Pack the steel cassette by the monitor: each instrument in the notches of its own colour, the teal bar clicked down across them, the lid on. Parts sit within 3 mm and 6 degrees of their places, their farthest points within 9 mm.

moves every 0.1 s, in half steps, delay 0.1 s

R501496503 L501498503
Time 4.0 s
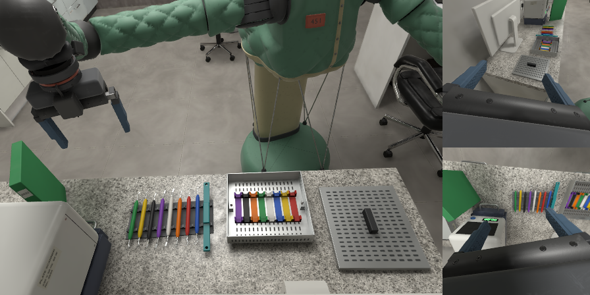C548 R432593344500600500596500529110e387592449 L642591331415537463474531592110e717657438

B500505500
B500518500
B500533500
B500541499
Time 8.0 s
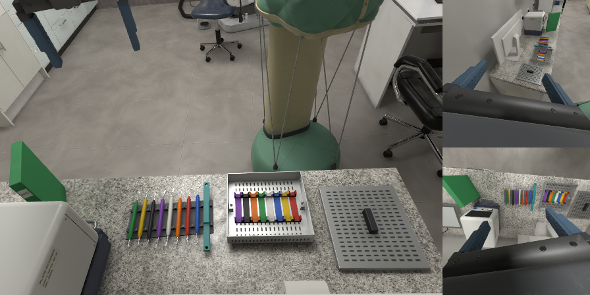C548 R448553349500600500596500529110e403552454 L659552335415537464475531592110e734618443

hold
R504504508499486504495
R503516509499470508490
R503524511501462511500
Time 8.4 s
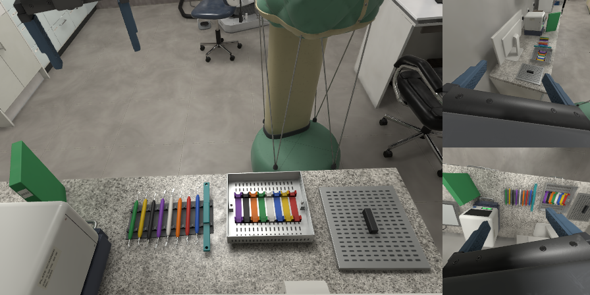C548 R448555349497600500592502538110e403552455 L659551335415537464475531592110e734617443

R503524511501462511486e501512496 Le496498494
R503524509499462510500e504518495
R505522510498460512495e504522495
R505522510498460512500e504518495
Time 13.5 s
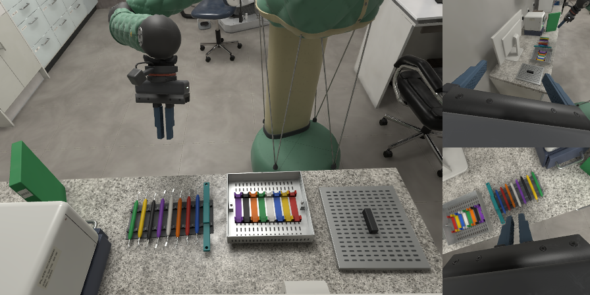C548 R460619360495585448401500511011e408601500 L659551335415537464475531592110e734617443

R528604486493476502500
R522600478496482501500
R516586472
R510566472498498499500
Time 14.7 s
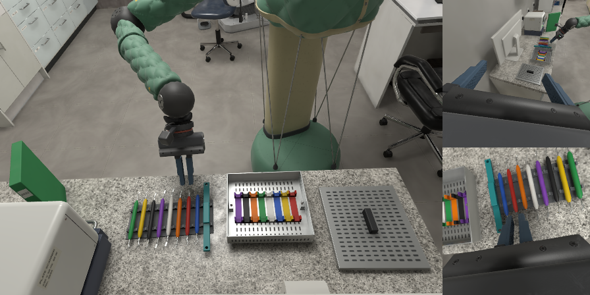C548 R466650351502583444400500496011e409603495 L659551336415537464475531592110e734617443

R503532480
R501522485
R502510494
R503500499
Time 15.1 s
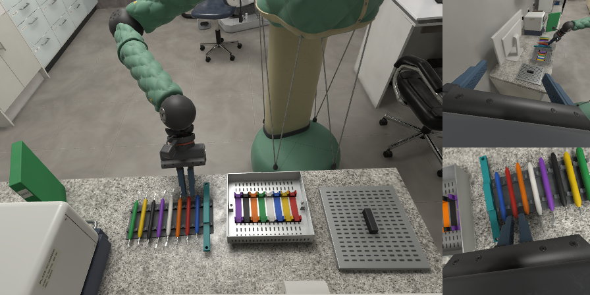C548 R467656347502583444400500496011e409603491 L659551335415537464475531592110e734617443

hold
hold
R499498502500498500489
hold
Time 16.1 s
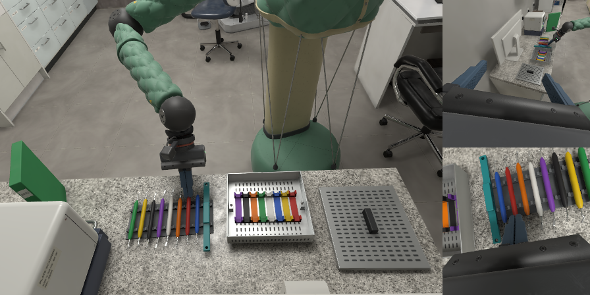C548 R467656347503583444400500495000e408602491 L659551335415537464475531592110e734617443

R512446502500502500500
R528438503
R561448506500502500500
R592472508
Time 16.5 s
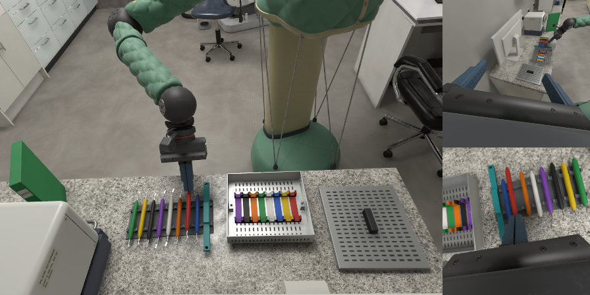C548 R470646347502583444400500496000e408601488 L659551335415537464475531592110e734617443

R611488508500502500500
R613492508e499474407
R608496511500502500500e503474404
R598496510500502500500e504462400
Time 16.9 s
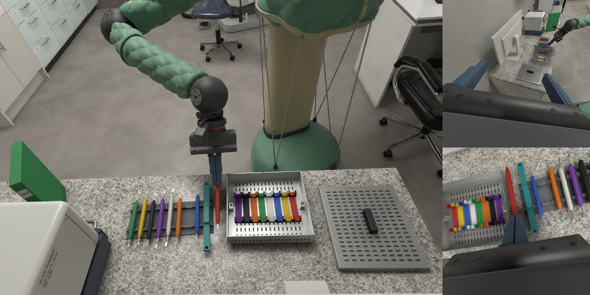C548 R493644349501583444400500498000e408596471 L659551335415537464475531592110e734617443

R583496509498502499500e505452403
R573494510e515488425
R560498510500502500500e533562458
R561496508e551614475
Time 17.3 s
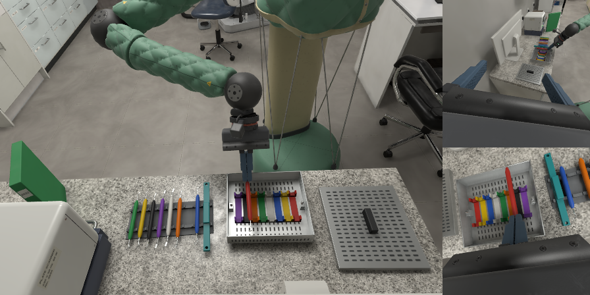C548 R509644350500583444400500500000e410595458 L659551335415537464475531592110e734617443

R571498507e563624470
R586498508501500498500e572616455
R589498504e575600447
R582502506500502500500e571588452
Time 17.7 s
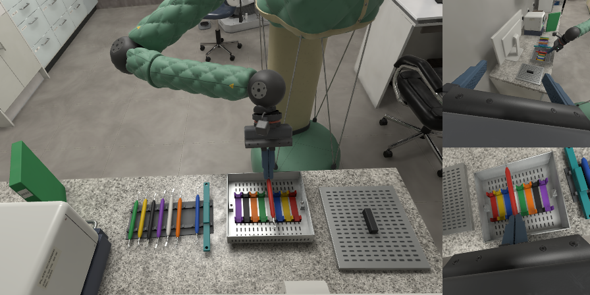C548 R524644351500583444400500500000e423617451 L659551335415537464475531592110e734617443

R561504506e558564465
R534508505e536540480
R513506504
R503502503
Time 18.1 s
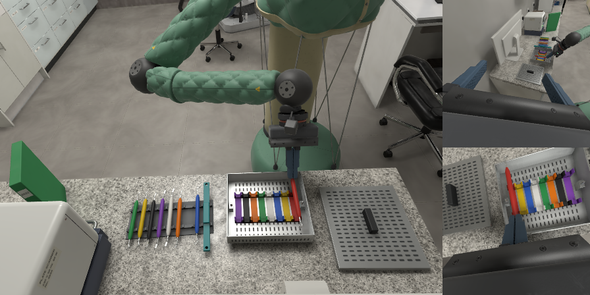C548 R535646351499583444400500501000e430625447 L659551335415537464475531592110e734617443

hold
R501498503
hold
R501504503
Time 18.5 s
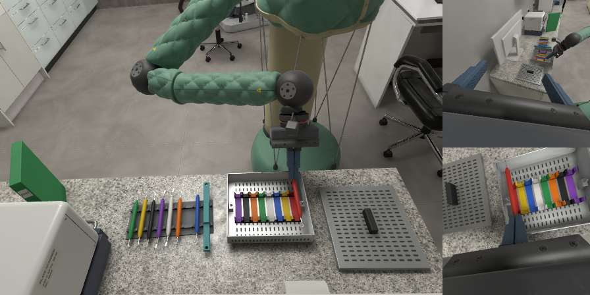C548 R535647351499583444400500501000e430626447 L659551335415537464475531592110e734617443

R501516503
R501528504
R499532504
R499528502
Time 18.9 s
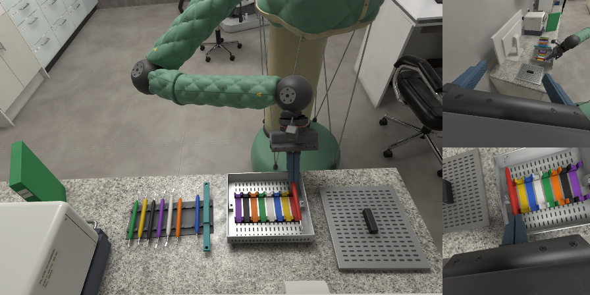C548 R535652352499583444400500501000e430627448 L659551335415537464475531592110e734617443

R501522503
R501512503e511516504
R501506503
hold
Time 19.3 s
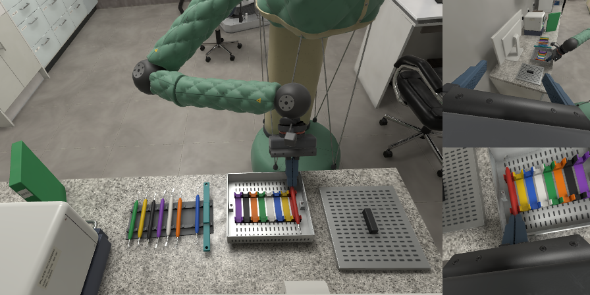C548 R535656352499583444400500501000e431628450 L659551335415537464475531592110e734617443

hold
hold
R499496502500500500510
R499496502500500500507
hold
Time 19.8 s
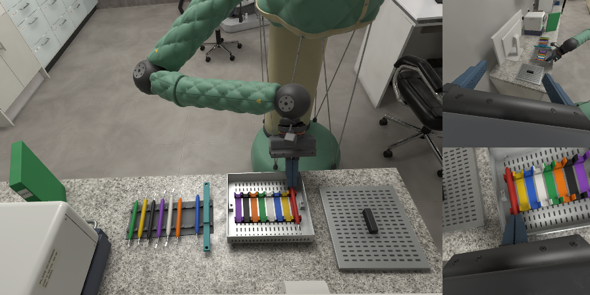C548 R535656351499583444400500501010e430628450 L659551335415537464475531592110e734617443

hold
R501494503
R501490503
R501480503
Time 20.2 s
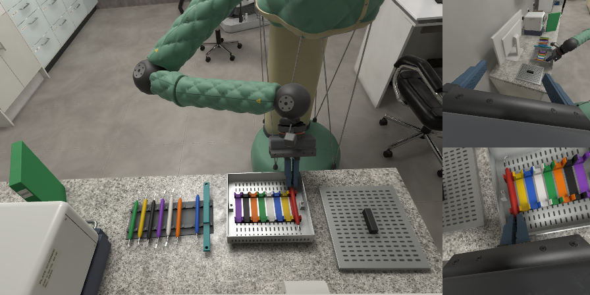C548 R535655352499583444400500501005e430628450 L659551335415537464475531592110e734617443

R501466503
R493452502
R476446503e482470492
R450454504500500500507e461450510
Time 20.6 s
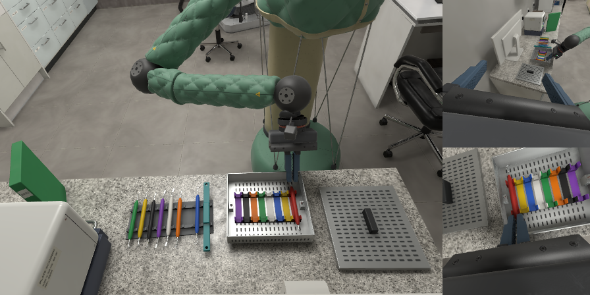C548 R533647351499583444400500501005e428623448 L659551335415537464475531592110e734617443

R427474505500498500500e443428532
R416490506e435416544
R416496506e443418544
R422496506e458446549
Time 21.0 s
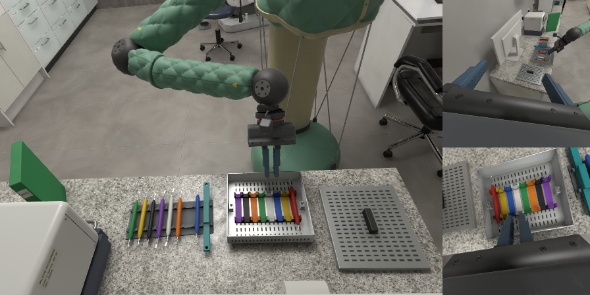C548 R517644352500583444400500500012e415606457 L659551336415537464475531592110e734617443

R427496505498498499500e485504569
R414498505e504552594
R399498506e505548599
R392496508499500502500e498520588
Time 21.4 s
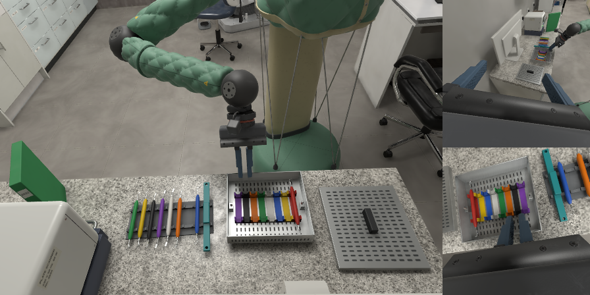C548 R499644353502583444400501499012e413610476 L659551335415537464474531592110e734617443

R388496507e495502578
R391498506499498502500e497500571
R391498506e497498565
R389498505e500498557
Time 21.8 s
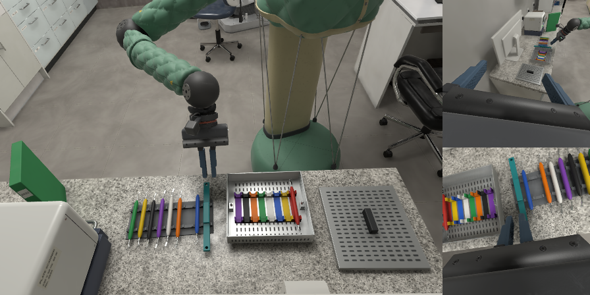C548 R476644354502583444400500497012e412611494 L659551335415537464475531592110e734617443

R389496505e500496551
R391496506499498502500e500494544
R391498506e496488537
R394504502e489474528
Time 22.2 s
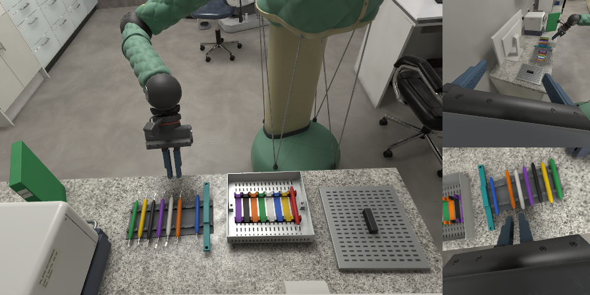C548 R453644355502583444400500496012e413610506 L659551335415537464475531592110e734617443

R402508497498500499500e488470511
R429518487e491482495
R458528482e496496480
R482526484499500502500
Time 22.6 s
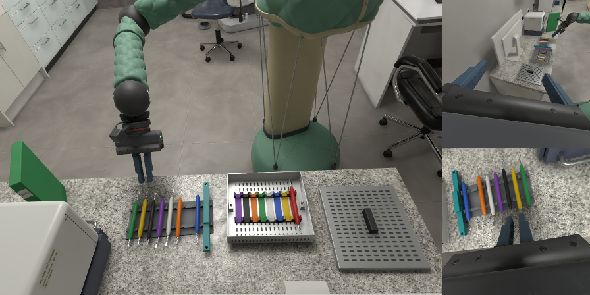C548 R438649352503582443400501496012e411606508 L659551335415537464474531592110e734617443

R495514490
hold
hold
hold
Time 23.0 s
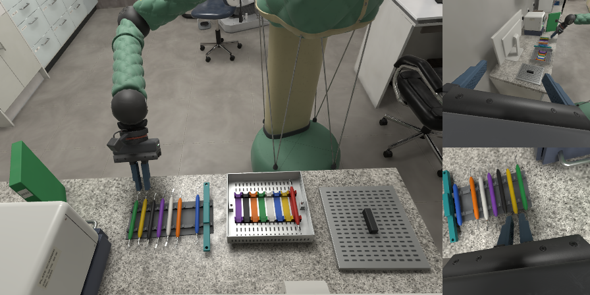C548 R437651351502582443400500496012e411606506 L659551335415537464475531592110e734617443

hold
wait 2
R502496501
R502496501
hold
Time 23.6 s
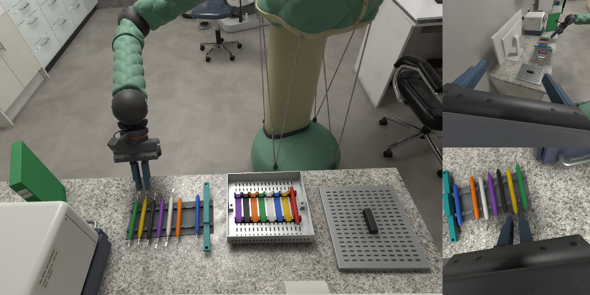C548 R437651350502582443400500496012e411606506 L659551335415537464475531592110e734617443

hold
R502508494
R502518488
R501522485
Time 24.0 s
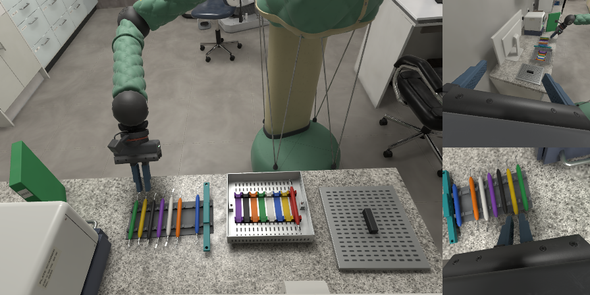C548 R437653349502582443400500496012e411607505 L659551336415537464475531592110e734617443

R502518488
R503508492
R501502496
hold
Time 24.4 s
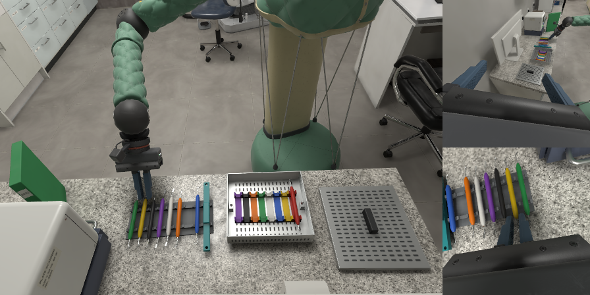C548 R437656347502582443400500496012e411607502 L659551335415537464475531592110e734617443

hold
R501496503500500500488
hold
hold
hold
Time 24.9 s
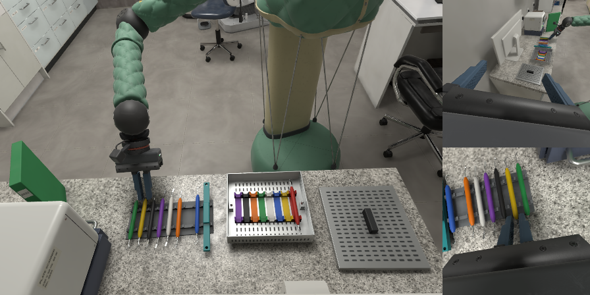C548 R437656347502582443400500496001e411607502 L659551335415537464475531592110e734617443

hold
hold
R501482503
R503466503
R511446504
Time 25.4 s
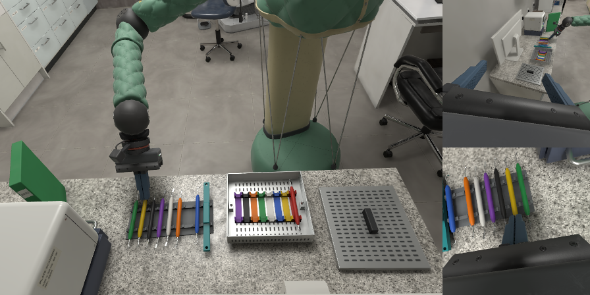C548 R437655347502582443400500496000e411606502 L659551335415537464475531592110e734617443

R528436505
R564448504
R595472506500502500500e497500463
R612488506e498502455
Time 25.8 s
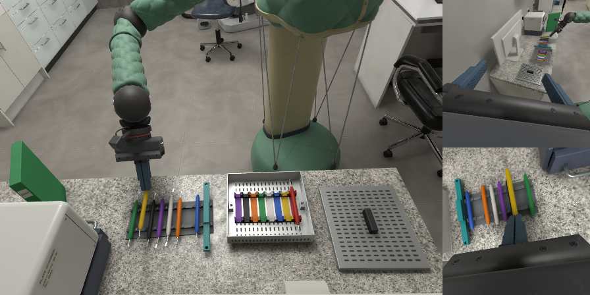C548 R446645347502582443400500496000e410605499 L659551336415537464475531592110e734617443

R618494508500502500500e497498446
R620496508500502500500e497496440
R619498510
R615496509
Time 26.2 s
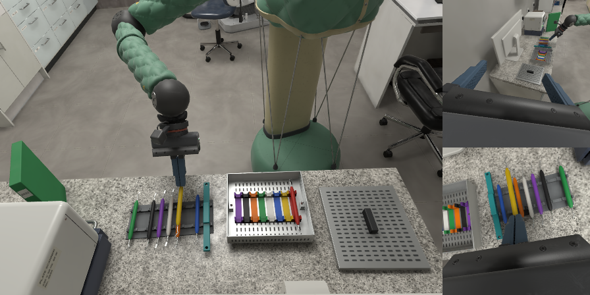C548 R470644348501582443400500498000e409605489 L659551335415537464475531592110e734617443

R615496509500502500500
R616494507e503484404
R609496507e505482405
R599496508501500498500e501464403
